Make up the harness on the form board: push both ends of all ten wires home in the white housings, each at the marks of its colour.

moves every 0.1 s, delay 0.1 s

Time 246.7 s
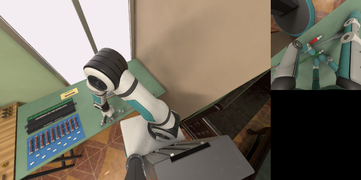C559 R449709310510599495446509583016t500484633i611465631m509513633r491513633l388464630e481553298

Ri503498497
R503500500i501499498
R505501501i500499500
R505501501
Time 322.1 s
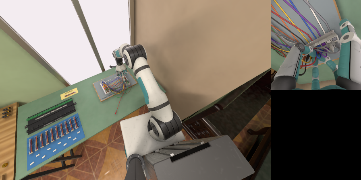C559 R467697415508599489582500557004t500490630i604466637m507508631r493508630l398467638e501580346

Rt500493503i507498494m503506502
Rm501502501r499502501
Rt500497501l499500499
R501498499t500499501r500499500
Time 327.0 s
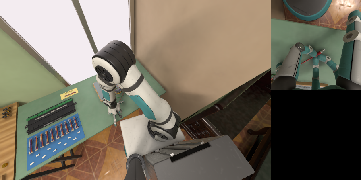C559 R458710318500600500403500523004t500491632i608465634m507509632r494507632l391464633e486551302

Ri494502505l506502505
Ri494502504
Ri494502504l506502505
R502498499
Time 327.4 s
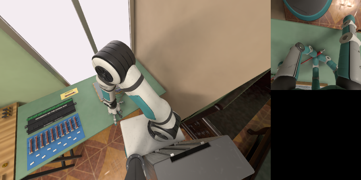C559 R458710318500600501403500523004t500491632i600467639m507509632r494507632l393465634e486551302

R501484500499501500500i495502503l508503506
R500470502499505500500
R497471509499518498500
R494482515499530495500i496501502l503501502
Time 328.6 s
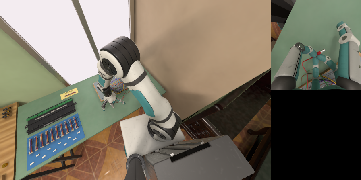C559 R450699335509598484482518597004t500491632i589471645m507509632r494507632l404469642e490553312

R494500519495537499500l499500499
R494500518494537500500
R494500518494536500500
R493499519495536501500l502500501
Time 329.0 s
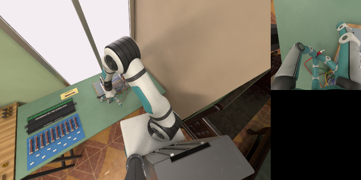C559 R447700343498596473536526589004t500491632i589471645m507509632r494507632l404469642e492557320

R493500519495536502500
R493501519495534503500
R492505520497523502500
R490509520499510501500
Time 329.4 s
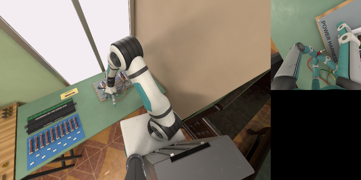C559 R443700352481594470575533558004t500491632i589471645m507509632r494507632l406469643e494560325

R493507512500503501500
R499502503500501500500
hold
hold
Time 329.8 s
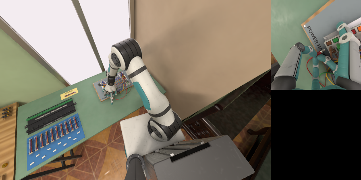C559 R440703356479593471578534553004t500491632i589470645m507509632r494507632l406469643e493563327

R501499500
R500500502
R499501506
R498500507
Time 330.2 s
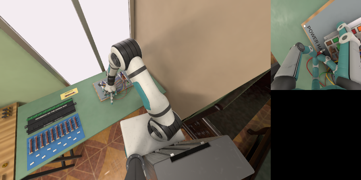C559 R440703357479593471577534554004t500491632i589470645m507509632r494507632l406469643e492563328

R497496504
R497493501
R498492502t500505496m497495496r504496496
R498492503
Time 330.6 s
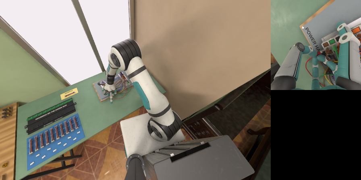C559 R439702358480593471577534554004t500491632i589471645m505509633r493507632l406469643e492563328

R498492504
R498492505t500504497i501500500m498495496r504498498
R499492506t500503498i505499498m499495497r503499499l498500499
R499493507i506498497m499495496l497499498
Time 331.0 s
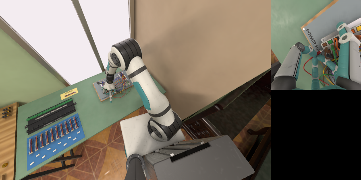C559 R438699360480593471578534553005t500490632i590471645m504511634r493506632l406469643e493562328

R499495506t500505497m499494496r504498498
R499496505t500505496i502499499m497496496r504497497
R499496504t500504498i498501501m498498498r503498498l501501501
R500496505t500503498i499501501l502501501
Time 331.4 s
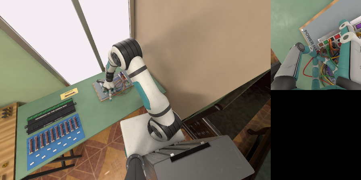C559 R437697362479593471577534553003t500491632i595469642m506508632r493507632l403468641e493563328

R500497505l501500500
R499499504i501500499
R499500503l500500499
R501491500501500500500
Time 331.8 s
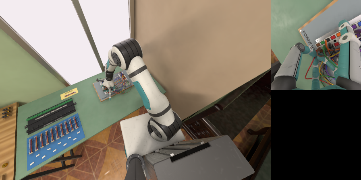C559 R436697364479593471578534553003t500491633i594470643m506508633r493507632l405469642e493564329

R504476495503500498500
R506465491505500496500i501499500
R506459490506500494500
R499461498508500492500i500500501l501500501
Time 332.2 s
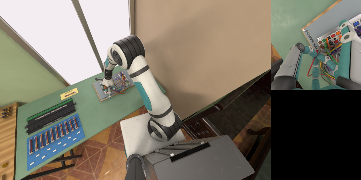C559 R438686362483596476579528555003t500491632i595469642m506508633r493507632l405469642e497554320

R486468511511500490500t500504497i497501502m497497497r504497497l502501502
R474482520511500489500i496501502r504496497l503501502
R466497524509500489500i497501501l504501502
R470514520505500491500t500505496i497501501m496496496l504501502
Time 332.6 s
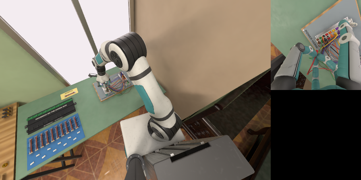C559 R430676369498600491581507557003t500491632i592470644m506508633r493507632l407470643e490556318

R485530510499500493500i498501501
R500535504496500495500i498501501
R509529505497500498500
R510518505m497497497
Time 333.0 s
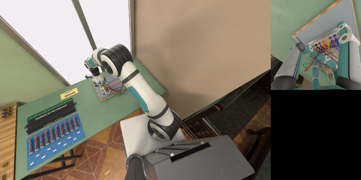C559 R425688373508599489582500557003t500491632i590471645m506507633r493507632l410471645e483569324

R506507502
R502500500500500500500
hold
hold
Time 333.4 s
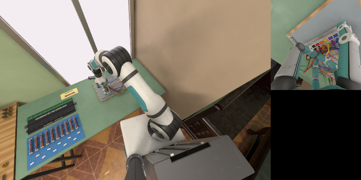C559 R427691374508599489582500558003t500491632i589471645m506507633r493507632l410471645e483570325

R501503500
R501507501
R501507502
R501505502
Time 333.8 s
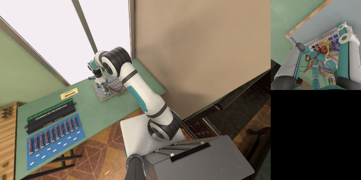C559 R427693375508599489582500558003t500491632i589471645m506507633r493507632l410471645e482571326

R501504502
R500504503m496496496
R501503503t500506495r505496496
Rt500507495r506496496
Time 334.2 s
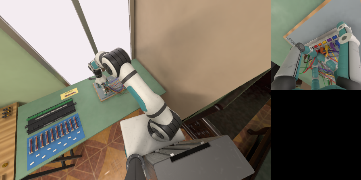C559 R426694376508599489582500558003t500491632i589471645m506507632r492506632l410471645e482573327

hold
hold
hold
hold
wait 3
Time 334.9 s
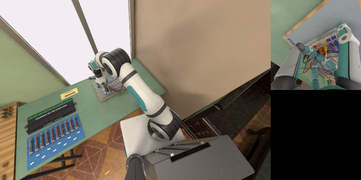C559 R426694377508599489582500558003t500491632i589471645m505507632r491506632l410471645e482573327

hold
hold
hold
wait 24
R501504499t500508493i501500499m495494494r509495494l499500499
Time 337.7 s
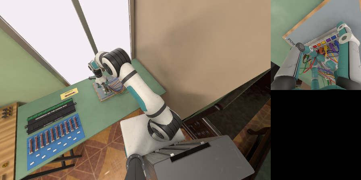C559 R426694377508599489582500558003t500491632i589471645m505507632r491506632l410471645e482573327

R501506499t500514488i503499498m492489489r512490489l497499498
R502508499t500519482i502499499m489485484r515486484l498499499
R502510499l499500500
R502511498i499500501l501501501
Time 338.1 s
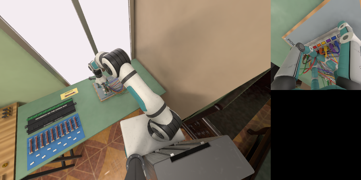C559 R426695377508599489582500558003t500492632i592470644m506507632r490505632l408470644e481574327

R503513498i498501501l502501501
R503515497
R503516497
hold
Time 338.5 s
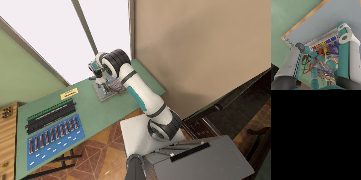C559 R425696377508599489582500558004t500491632i590471645m506507632r489504630l410471645e481574328

hold
Rt500517484r515492490l501500500
hold
R503514496
R502516496
R502517496
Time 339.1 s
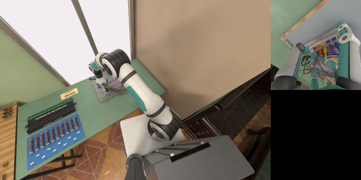C559 R425697377507599489582500558002t500493630i590471645m506509632r491501628l411471645e480575328

R502518495
hold
hold
R502519495
R502520494
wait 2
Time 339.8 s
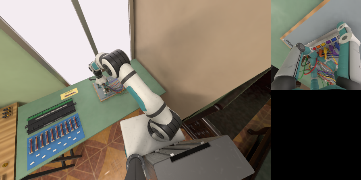C559 R425697377507599489582500558002t500493629i590471645m506510632r490501627l411471645e480575328

R502521493
R502522493
R502522493
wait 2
R502523492
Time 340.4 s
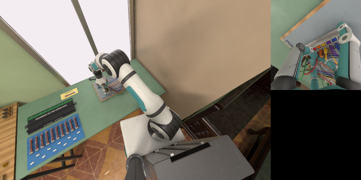C559 R425697377507599489581500558002t500494629i590471645m506510632r490502626l411471645e480575328

R501524492
hold
R502523492t500515488i499500500r515491493
R502523492
hold
R502521493i501500500r513490493
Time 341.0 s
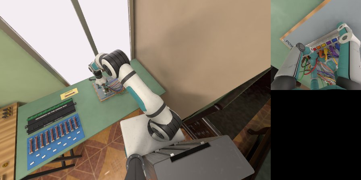C559 R425698377507599489581500558002t500494628i588471645m506510632r490502626l411471645e479575328

R502512496t500510493i506498497m491486489r510494497l494498497
R503503499t500501500i517494490m497494496r505501503l485495492
R503501499t500494504i517494490m501500500r501507506l481494488
R502502499t500493503i517494488m502501500r500509506l485495489
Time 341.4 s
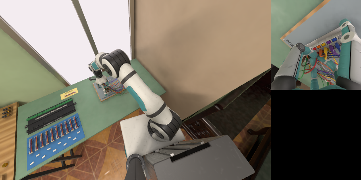C559 R426697377508599488582500558003t500492630i603466637m507510633r490501627l398467638e481574327

R502499499t500492504i510497492m502502500r500511507l489497491
R502496499t500497501m501501499r500512508l494498495
R503494499r501512508
R503493499r501511507
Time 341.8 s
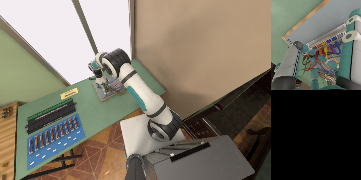C559 R426695376508599488582500558011t500486633i612463630m508511632r490508631l387464629e482573327

R503495500r503511506
Rr502503501
R501499499r500496498
Rr499494497
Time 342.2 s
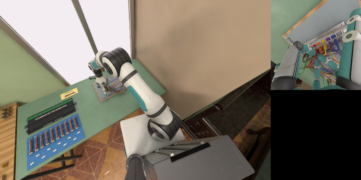C559 R427694376508599489582500558014t500486633i613463629m508511632r492515635l387463629e482572326

hold
hold
R502500500
R502501501t500502500m499499500r502498499
R502501500t500505500m497496500r504495499
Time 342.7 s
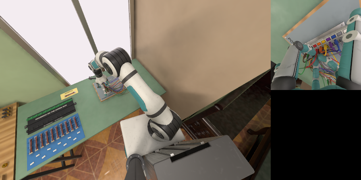C559 R427694376508599489582500558012t500486633i613463629m508511632r492511633l387463629e482572326

Rt500505500
Rt500505500m497496500r503496500
Rt500499500m496496500r504495501
Rt500499499m496495501r505495501
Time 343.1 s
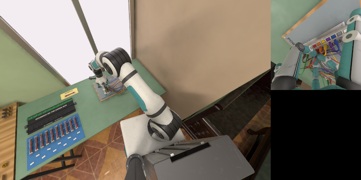C559 R427694376508599489582500558003t500491633i613463629m507508633r494507634l387463629e482572326

Rr505494499
Rt500504498m498499497r503498496l501500501
Rt500507496i497501503m497498495r504498494l505502505
Rt500508495i494502505m496498494r504497493l506502505
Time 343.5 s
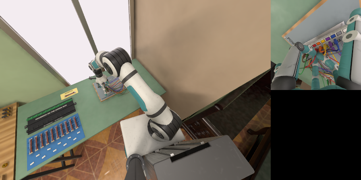C559 R427694377508599489582500558001t500489633i613463629m506506634r495504635l388464630e482572326

Ri493502506m496496495r505495494l506502505
Rt500507496i494502505m495495495l506502505
R501500499t500507495i495502504m495494494r505494493l506502505
R500501498t500508495r506493493l504501503
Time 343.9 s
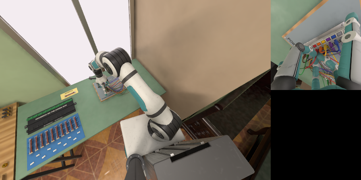C559 R427694377508599489582500558001t500491633i605466636m506507634r495506634l395466636e482572327

R500502498t500508494m494493493l500500499
R501504498r506492492l498499498
R501506498t500509493m494492492l501500500
R502508498r507491491
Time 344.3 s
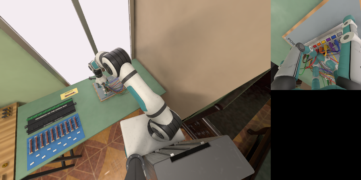C559 R427694376508599489582500558001t500491632i603467638m506507634r495506634l397466637e482573327

R502510498t500510493m493491492
R502510498t500510492m493491491l501501501
R502511498t500511492m493490491r508490490l501501501
R503513498
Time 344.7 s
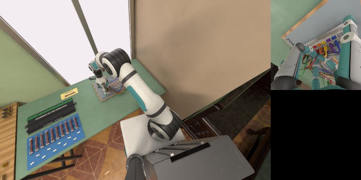C559 R426695377508599489582500558002t500491631i603467638m506508634r495507634l399467638e481573327

R503512498t500511492i499500501m492489490r509489489l502500501
hold
Rt500512492m491488489r509488488l502500501
Ri502499499r509487488
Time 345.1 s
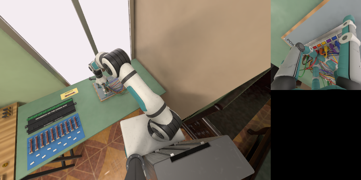C559 R426696377508599489582500558002t500492630i602467638m506509634r495507634l401468640e481574327

R503511498
R503510498t500508495i504499497m494491492r506491491l497499498
R503508498t500499499i504499497m499499496r500500496l491497494
R503506498t500493502i509497492m503504499r496505498l489497492
R503502498t500492504m504505500r496506500l490497492
R502495498t500493503i506498494r496507502l493498494
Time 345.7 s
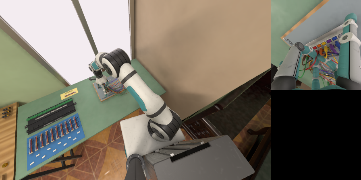C559 R427697376508599489582500558007t500488631i608465634m507510631r493509631l393465634e482574327

R502489499t500497501i504499496m503504502r496505502
R501484499m501501501r497504501
R501481499t500501500i502499498r499500500
R501481499r501499500
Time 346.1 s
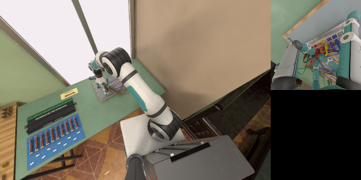C559 R427692376508599489582500558019t500483633i609465633m510514633r489515633l387463629e483570325

R501484499
R501491499i504499496r501499500
hold
R501499499
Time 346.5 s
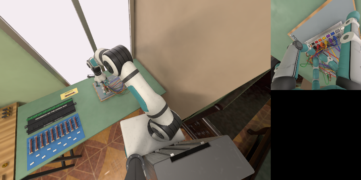C559 R427687376508599489582500558017t500484633i609464633m510514633r490514633l387463629e484568324

hold
R501496499
R502482499503500502500
R504465499506500504500t500498500m500501500r499501500
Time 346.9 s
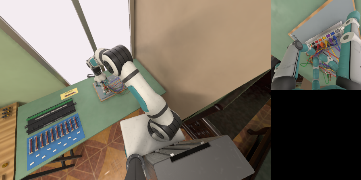C559 R427684375507599490582500558017t500484633i609465633m510514633r490513633l387463629e485566323

R513454499507500506500t500495500m502503500r497504500
R525455499507500505500t500492500m504506500r495506500
R543469500505500503500t500490500m506508500r494508500
R556484500t500490500m506508500r494508500
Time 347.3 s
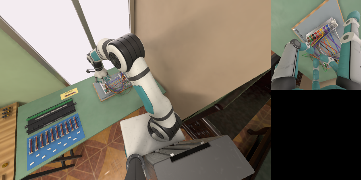C559 R437667376500600500582500558031t500476633i609465633m513519633r486519633l387463629e498549315

R563492500
R563494500
R563494499
R564494499
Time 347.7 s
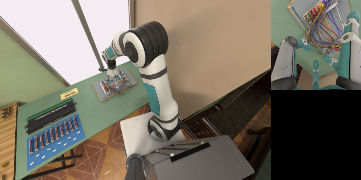C559 R464664376499600500582500558044t500469633i609465633m517524633r482524633l387463629e512540309

R564494500
R564495500
R564495500
R561495500
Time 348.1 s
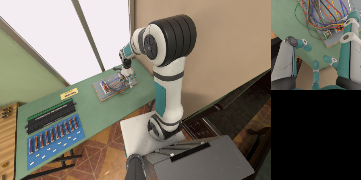C559 R492662376499600500582501558045t500469633i609465633m518524633r482525633l387463629e524535304

R551495500
R538496500
R521498500
R507499500
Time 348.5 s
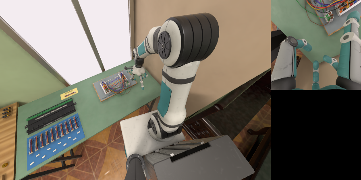C559 R508661377500600500582500558045t500469633i609465633m518524633r482525633l387463629e529534301

hold
hold
hold
hold
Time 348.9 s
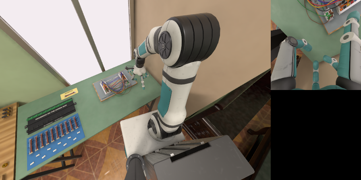C559 R508661377500600500582500558045t500469633i609465633m518524633r482525633l387463629e529534301

hold
hold
hold
hold
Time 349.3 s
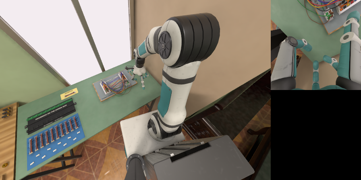C559 R508661377500600500582500558045t500469633i609465633m518524633r482525633l387463629e529534301

hold
hold
hold
hold
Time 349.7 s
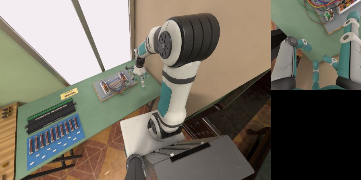C559 R508661377500600500582500558045t500469633i609465633m518524633r482525633l387463629e529534301

done
